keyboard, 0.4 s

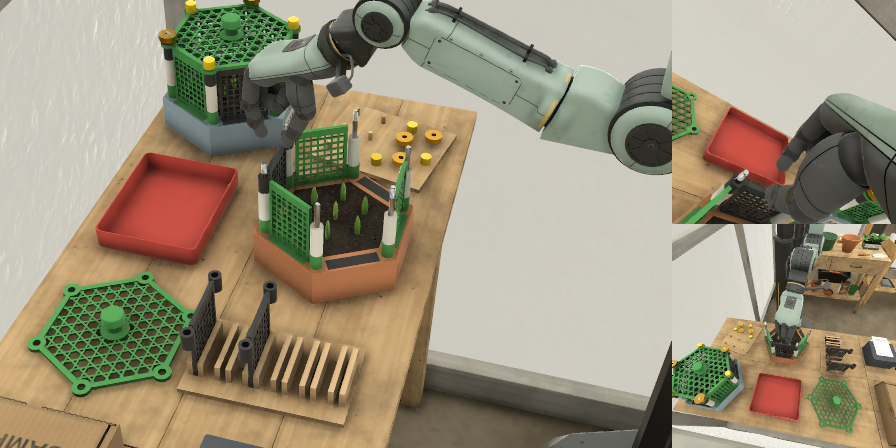R -63 823 1112, -10 99 4, -90 -11 43, 8, tips 20 37 148, 21 76 150, 8 53 83, -14 48 75. Camera 1038, 2 67 75, 100 -3 0

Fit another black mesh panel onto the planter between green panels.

> a4 f8 s98 q1 l1 middle 0 0 2 ring 0 1 1
